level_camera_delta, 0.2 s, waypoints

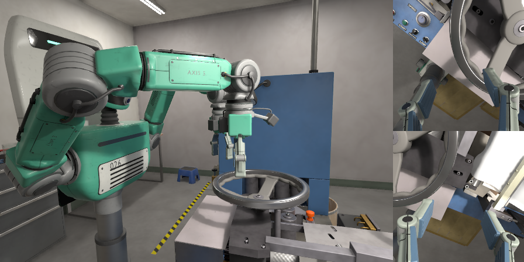R 98 168 545, -1 100 0, -11 0 -99, 64. L 83 194 798, 0 100 0, 56 0 -83, 64. Base. Camera 1444, 0 13 99, 100 4 0

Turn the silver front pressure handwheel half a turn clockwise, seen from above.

R548532513500493499500 L496519483499474499500 B500500500
